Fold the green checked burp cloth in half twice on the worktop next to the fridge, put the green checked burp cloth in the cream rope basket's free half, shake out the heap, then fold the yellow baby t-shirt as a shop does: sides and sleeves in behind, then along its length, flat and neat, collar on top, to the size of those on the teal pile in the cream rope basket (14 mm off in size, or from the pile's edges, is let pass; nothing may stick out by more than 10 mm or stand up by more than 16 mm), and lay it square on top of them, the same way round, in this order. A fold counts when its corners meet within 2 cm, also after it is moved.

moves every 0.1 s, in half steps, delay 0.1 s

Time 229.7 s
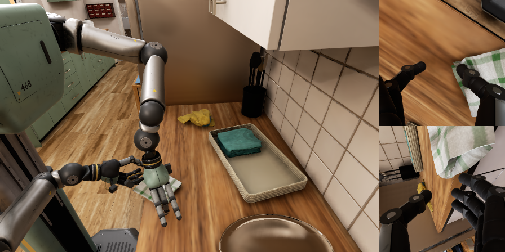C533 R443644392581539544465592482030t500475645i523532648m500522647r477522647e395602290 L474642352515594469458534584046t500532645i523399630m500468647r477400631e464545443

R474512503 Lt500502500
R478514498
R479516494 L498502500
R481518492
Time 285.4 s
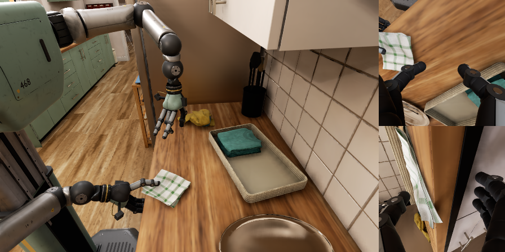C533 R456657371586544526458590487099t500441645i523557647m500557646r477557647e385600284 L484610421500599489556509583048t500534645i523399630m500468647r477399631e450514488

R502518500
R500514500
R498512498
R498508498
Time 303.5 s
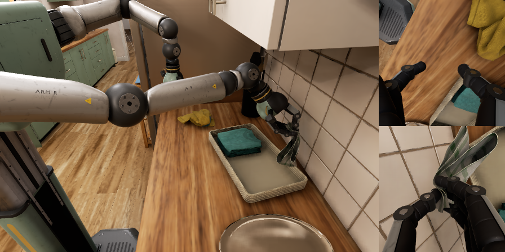C533 R578595384565574484428567517002t500491646i523499645m500510649r477503647e461548349 L480602463500600500581500559048t500534645i523399630m500468647r477399631e428506507

R491496493
R493496493
hold
hold
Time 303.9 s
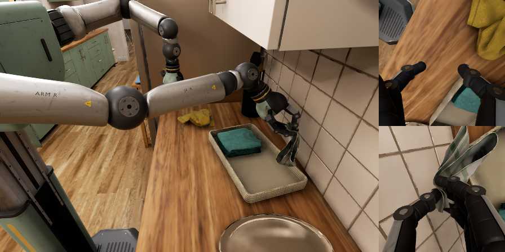C533 R578595383565574484428567517002t500491646i523499645m500510649r477503647e461549348 L480602463500600500581500559048t500534645i523399630m500468647r477399631e428506507

hold
hold
hold
R493494495e504498500 L498496498e502506498
Re506506497 Le502512498
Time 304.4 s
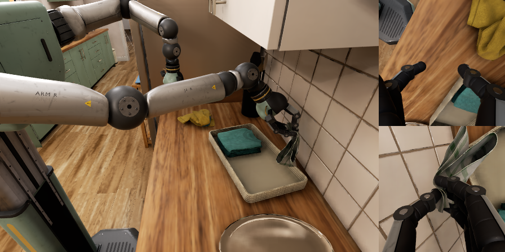C533 R578595383565574484428567517002t500491646i523499645m500510649r477503647e461549348 L480602463500600500581500559048t500534645i523399630m500468647r477399631e428506507

Re506510501 Le500514498
Re504510504 Le500514498
Re506512503 Le500516498
Re506516503 Le500520498
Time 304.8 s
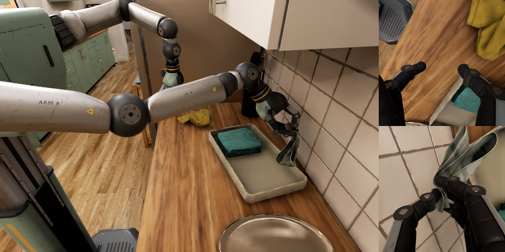C533 R578595383565574484428567517002t500491646i523499645m500510649r477503647e462553346 L480602463500600500581500559048t500534645i523399630m500468647r477399631e427509508

Re506518503 Le500522498
Re506518503 Le500522496
Re506518503 Le500522496
R496496496e506518503 Le500524496
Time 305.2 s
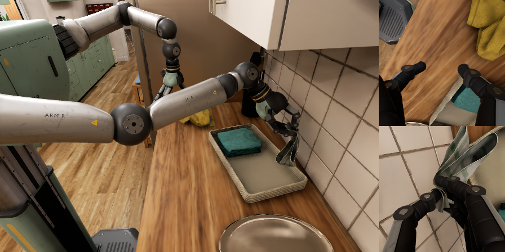C533 R578595383565574484428567517002t500491646i523499645m500510649r477503647e463559345 L480602463500600500581500559048t500534645i523399630m500468647r477399631e426513508

Re506516503 Le500524496
Re507516505 Le501518494
Re505516506 L500496498e499510492
R494498497e505516506 Le499508490
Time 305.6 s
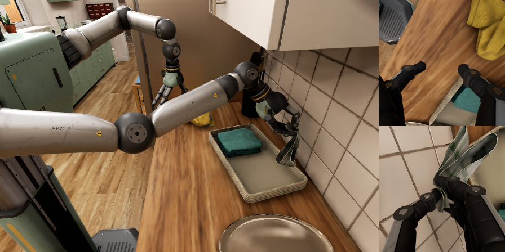C533 R578595383565574484428567517002t500491646i523499645m500510649r477503647e464565345 L480602463500600500581500559048t500534645i523399630m500468647r477399631e424518508

Re505514506 Le499506490
Re505512508 Le499506490
Re505510508 Le497506490
Re505510508 L498500498e497506488
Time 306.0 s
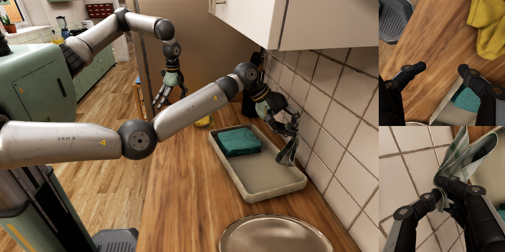C533 R578595383565574484428567517002t500491646i523499645m500510649r477503647e465570345 L480602463500600500581500559048t500534645i523399630m500468647r477399631e423519506

Re505512508 Le497510488
Re505512508 Le497512488
R496498496e503508508 Le499510490
Re503504508 Le501506490
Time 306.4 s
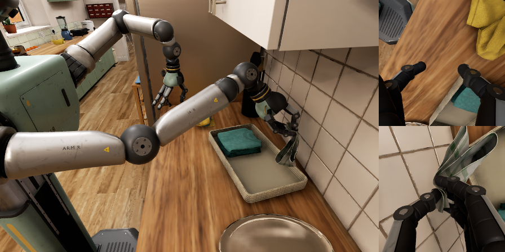C533 R578595383565574484428567517002t500491646i523499645m500510649r477503647e466574345 L480602463500600500581500559048t500534645i523399630m500468647r477399631e421521505

Re501500506 Le501504492
hold
hold
L498500498
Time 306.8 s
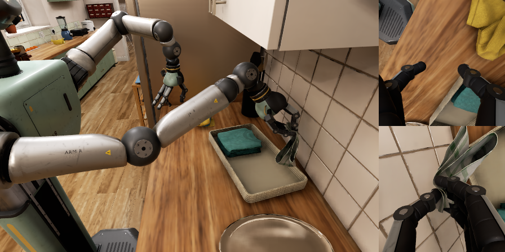C533 R578595383565574484428567517002t500491646i523499645m500510649r477503647e466576346 L480602463500600500581500559048t500534645i523399630m500468647r477399631e420522504

hold
hold
hold
R500502496500502500500
R502504496
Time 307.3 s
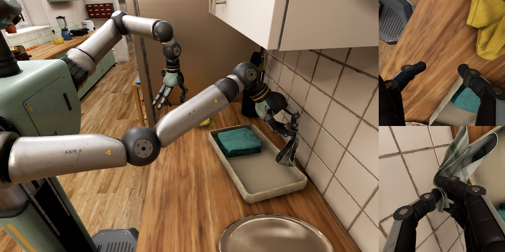C533 R578595383565574484428567518002t500491646i523499645m500510649r477503647e466576346 L480602463500600500581500559048t500534645i523399630m500468647r477399631e420522504

R504508496500502500500
R508512495502504502500
R508518495502506502500
R506522497500506502500
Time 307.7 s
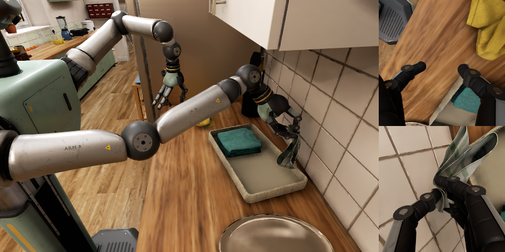C533 R580597383564575483428566520002t500491646i523499645m500510649r477503647e466573348 L480602463500600500581500559048t500534645i523399630m500468647r477399631e420522504

R502526498500506502500
R500526496500506502500
R496528496502506502500e496466519
R492528497e501482506
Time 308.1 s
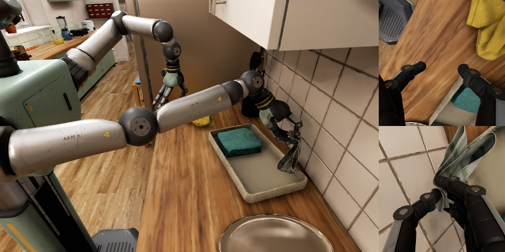C533 R581604383561576480427565523002t500491646i523499645m500510649r477503647e465565353 L480602463500600500581500559048t500534645i523399630m500468647r477399631e420522504

R484532502502502500500e503514492 Le505498493
R477534507e506544483
R471534507e504560481
R469522511500500500500e497548488
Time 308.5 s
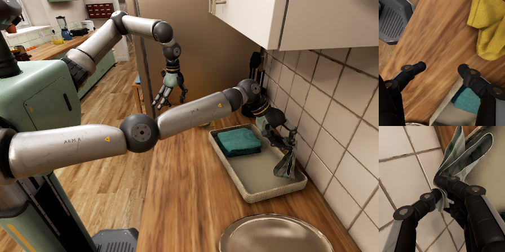C533 R579611385561576479428565525002t500491646i523499645m500510649r477503647e465569351 L480602463500600500581500559048t500534645i523399630m500468647r477399631e420522504

R465524512
R464520516
R466518516
R467518516
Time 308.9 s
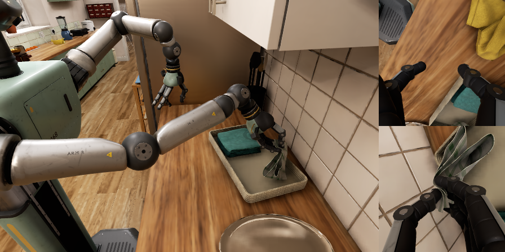C533 R572616389561576479428565525002t500491646i523499645m500510649r477503647e464581347 L480602463500600500581500559048t500534645i523399630m500468647r477399631e420522504

R469520515502500502500
R473520513502500504500
R475520511503500506500
R477520511503500506500
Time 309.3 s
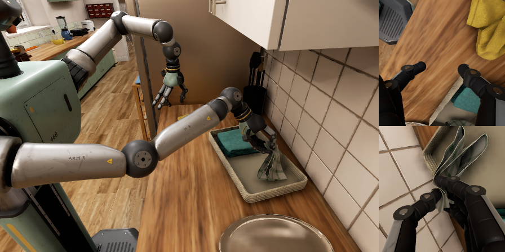C533 R567621392560578479427563526002t500491646i523499645m500510649r477503647e463586346 L480602463500600500581500559048t500534645i523399630m500468647r477399631e420522504

R479520510505500506500
R479520510505500506500
R481524508503500506500
R481522508502502504500
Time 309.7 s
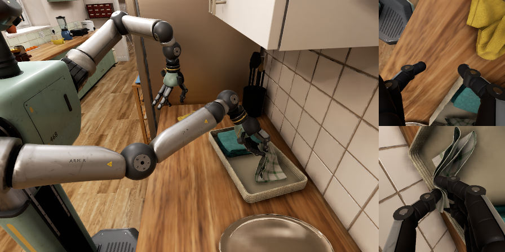C533 R563626395556581481424559527002t500491646i523499645m500510649r477503647e461590347 L480602463500600500581500559048t500534645i523399630m500468647r477399631e420522504

R483522506504502504500
R483524506505500506500
R483526506503500506500
R483524508502500504500
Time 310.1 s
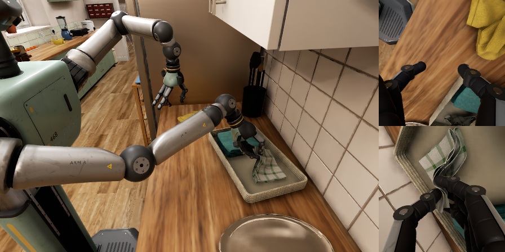C533 R559632397553583483422556530002t500491646i523499645m500510649r477503647e460592348 L480602463500600500581500559048t500534645i523399630m500468647r477399631e420522504

R485524506502502504500
R487524505502502504500
R488520503502500504500
R490516501502500504500
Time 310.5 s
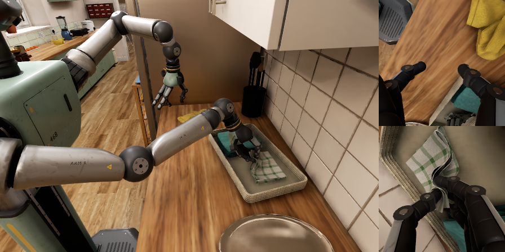C533 R557637399550585484421553531002t500491646i523499645m500510649r477503647e458594350 L480602463500600500581500559048t500534645i523399630m500468647r477399631e420522504

R494508499
R496504498
hold
R496500496
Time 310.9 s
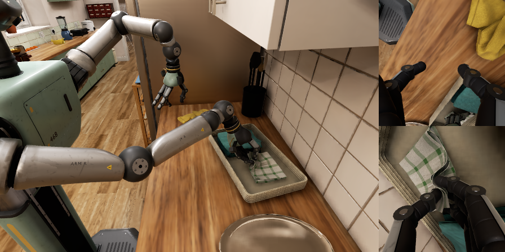C533 R556640400549586484420552531002t500491646i523499645m500510649r477503647e458595350 L480602463500600500581500559048t500534645i523399630m500468647r477399631e420522504

R496498496
hold
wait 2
R498498498
R500498498
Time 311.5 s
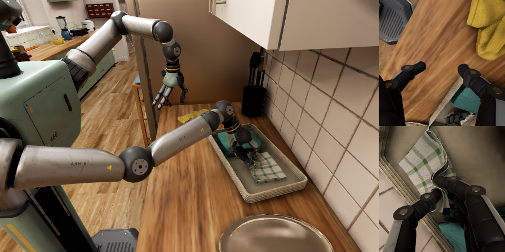C533 R556640400549586484420552531002t500491646i523499645m500510649r477503647e458595350 L480602463500600500581500559048t500534645i523399630m500468647r477399631e420522504

hold
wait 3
R496500498
R494502499
R494504499500498500500
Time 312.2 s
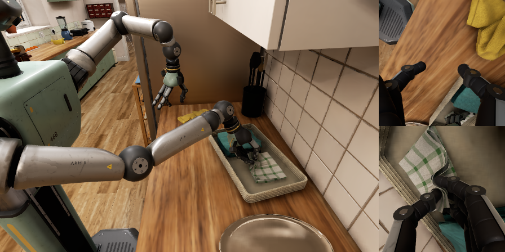C533 R556640400549586484420552531002t500491646i523499645m500510649r477503647e458594350 L480602463500600500581500559048t500534645i523399630m500468647r477399631e420522504

R492506497500498498500
R492508497500498498500
R492508499
R492506501500498500500
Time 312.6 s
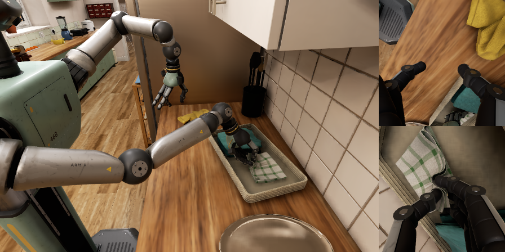C533 R555642400550585485420552530002t500491646i523499645m500510649r477503647e457596349 L480602463500600500581500559048t500534645i523399630m500468647r477399631e420522504

R490508501500496498500
R492506499
R492506497
hold
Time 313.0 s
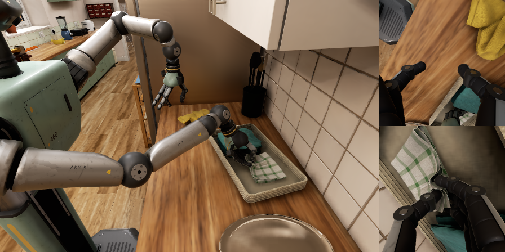C533 R554644401551585486420553529002t500491646i523499645m500510649r477503647e457599348 L480602463500600500581500559048t500534645i523399630m500468647r477399631e420522504

hold
R498498498
hold
R498496498t500503498i500505501m500495497r500502500
Rt500494499i500514502m500503498r500510500
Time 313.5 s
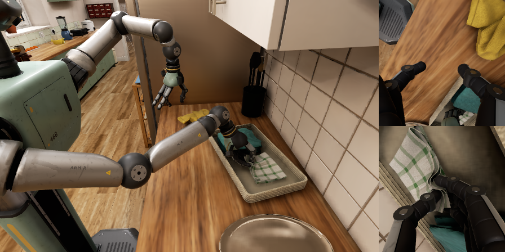C533 R553644401551585486420553529002t500491646i523499645m500510649r477503647e456599348 L480602463500600500581500559048t500534645i523399630m500468647r477399631e420522504

R496496498t500489499i500517501m500509498r500515500
R496496500t500488499i500516500m500510498r500514499
R498494500i500510500r500509500
R498494500t500495500m500504500
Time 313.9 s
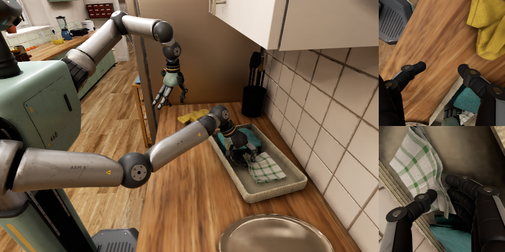C533 R553644401551585486420553529018t500482645i523516646m500517647r477516646e456599348 L480602463500600500581500559048t500534645i523399630m500468647r477399631e420522504

Rt500498500m500501500
R496496500r500501500
R496494500
hold
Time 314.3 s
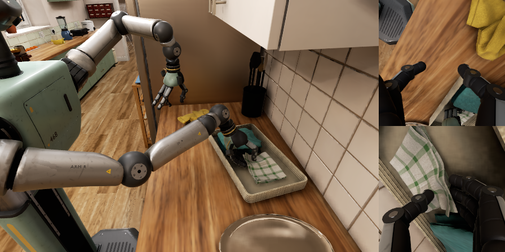C533 R553643402551585486420553529023t500479645i523519647m500519647r477519647e457598349 L480602463500600500581500559048t500534645i523399630m500468647r477399631e420522504

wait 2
R496496500
hold
R494494503
R492492503
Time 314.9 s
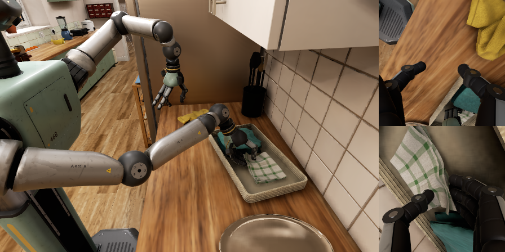C533 R553643402551585486420553529023t500479645i523519647m500519646r477519647e457598349 L480602463500600500581500559048t500534645i523399630m500468647r477399631e420522504

R489488505500498500500
R487486505
R487484507
R485482508
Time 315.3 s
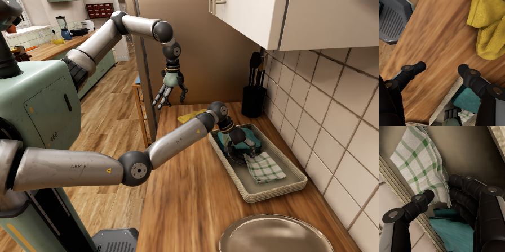C533 R552641404551585486420553528023t500479645i523519647m500519646r477519646e456598350 L480602463500600500581500559048t500534645i523399630m500468647r477399631e420522504

R483478508
R481478508
R481474508
R479470506
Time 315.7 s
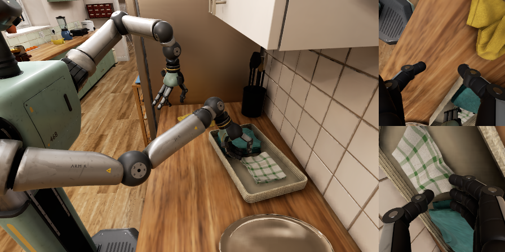C533 R549637406551585486420553528023t500479645i523519647m500519646r477519646e456599350 L480602463500600500581500559048t500534645i523399630m500468647r477399631e420522504

R480468502
R482466500500498502500
R483464494503494508500
R483460488503492510500
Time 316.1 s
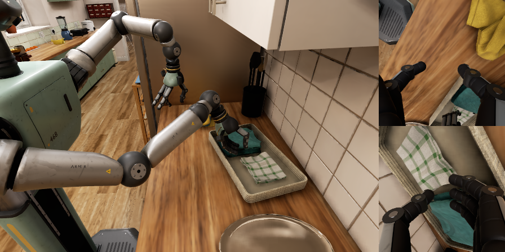C533 R545631407551585486419552528023t500479645i523519647m500519646r477519646e456599350 L480602463500600500581500559048t500534645i523399630m500468647r477399631e420522504

R486458481503492510500
R487458477503494510500
R490464479503494508500
R490470483503496506500
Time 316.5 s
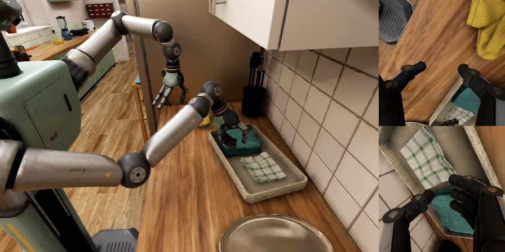C533 R542622405545589491414545524023t500479645i523519647m500519646r477519646e455600349 L480602463500600500581500559048t500534645i523399630m500468647r477399631e420522504

R493478487502498504500
R495486490500498502500
R497492494
hold
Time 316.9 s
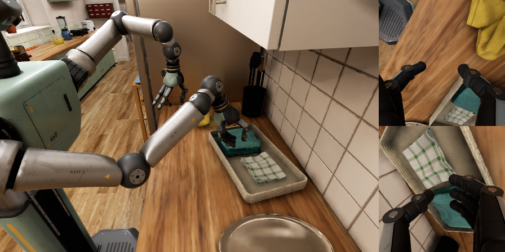C533 R541618402542591494412542522023t500479645i523519647m500519646r477519646e455600349 L480602463500600500581500559048t500534645i523399630m500468647r477399631e420522504

hold
hold
R494496499500498500500
R490494501502496500500
R486492503502494498500
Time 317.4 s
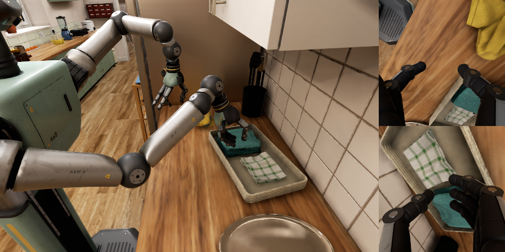C533 R541617402542591494412542522023t500479645i523519647m500519646r477519646e455600349 L480602463500600500581500559048t500534645i523399630m500468647r477399631e420522504

R483488506502492496500
R479486508502490496500
R479486508502490498500
R479486508502490498500
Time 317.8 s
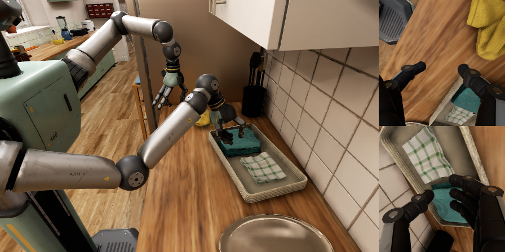C533 R538615404544590498412544517023t500479645i523519647m500519646r477519646e454603349 L480602463500600500581500559048t500534645i523399630m500468647r477399631e420522504

R479486508502488498500
R481486508502490498500
R483486508504492498500
R485492506502494498500
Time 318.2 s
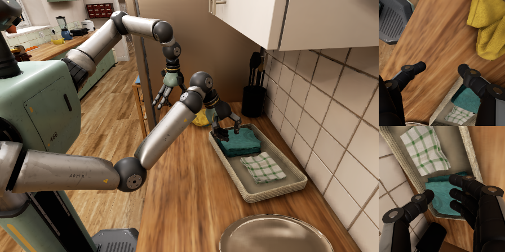C533 R534612407546589502411545511023t500479645i523519647m500519646r477519646e452605350 L480602463500600500581500559048t500534645i523399630m500468647r477399631e420522504

R490494503500496498500
hold
hold
hold
